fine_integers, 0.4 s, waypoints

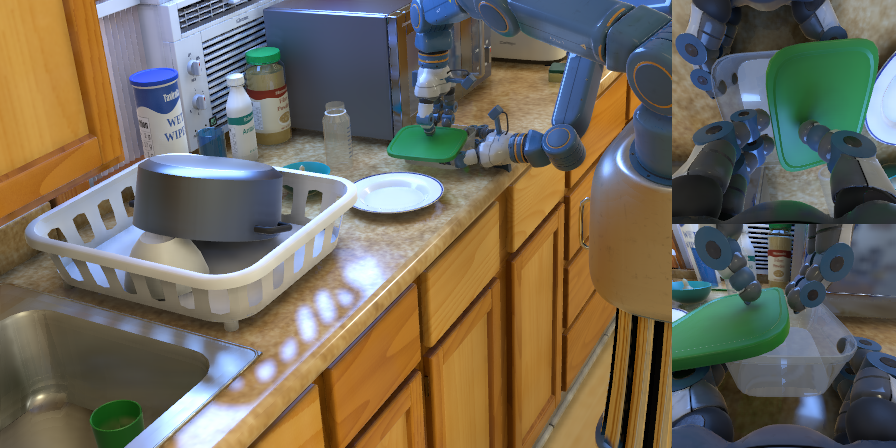R 521 -143 28, 99 -1 -14, -1 -100 0, 92, tips 0 -57 116, 16 59 117, -15 56 117. L 572 -131 86, 0 3 -100, -2 100 3, 24, tips 0 25 117, 15 -22 118, -15 -21 118. Camera -271 1563 771, 49 -76 -43, -86 -51 -8
52071,-14252,2801,23683,-58,20584,9157,0,-5702,11580,1553,5869,11740,-1498,5562,11744,57167,-13113,8649,-299,31363,496,2441,0,2548,11653,1543,-2211,11804,-1481,-2094,11824

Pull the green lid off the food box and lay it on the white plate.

52013,-14264,2774,23648,-108,20551,7667,0,-2738,11281,1531,3291,11731,-1530,3171,11637,57116,-13424,8292,-297,31369,493,4394,0,3582,11515,1543,-3125,11664,-1482,-3089,11686
